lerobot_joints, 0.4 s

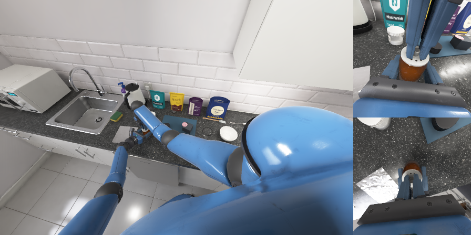R joints -14 44 51 0 -95 -112, 658 -73 100, 0 0 -100, -82 -58 0, 12. L joints -13 29 41 82 -44 81, 660 -78 48, 46 -82 -34, -87 -49 0, 60. Torso joints 814. Base. Head -29 50. Camera 94 -37 826, 57 -31 -76, -48 -88 0
{"right_j1.pos": -13.9, "right_j2.pos": 43.9, "right_j3.pos": 50.8, "right_j4.pos": -0.1, "right_j5.pos": -94.9, "right_j6.pos": -111.5, "right_grip.pos": 12, "left_j1.pos": -13.1, "left_j2.pos": 28.6, "left_j3.pos": 41.1, "left_j4.pos": 81.7, "left_j5.pos": -44.3, "left_j6.pos": 81.2, "left_grip.pos": 64, "t1.pos": 814.3, "forward.pos": 0.0, "left.pos": 0.0, "turn_left.pos": 0.0, "pan.pos": -28.6, "tilt.pos": 50.0}

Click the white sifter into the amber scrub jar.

{"right_j1.pos": -14.0, "right_j2.pos": 43.3, "right_j3.pos": 53.7, "right_j4.pos": -0.2, "right_j5.pos": -97.1, "right_j6.pos": -111.4, "right_grip.pos": 0, "left_j1.pos": -13.1, "left_j2.pos": 27.8, "left_j3.pos": 42.6, "left_j4.pos": 81.2, "left_j5.pos": -44.5, "left_j6.pos": 82.0, "left_grip.pos": 53, "t1.pos": 814.1, "forward.pos": 0.0, "left.pos": 0.0, "turn_left.pos": 0.0, "pan.pos": -28.6, "tilt.pos": 50.0}
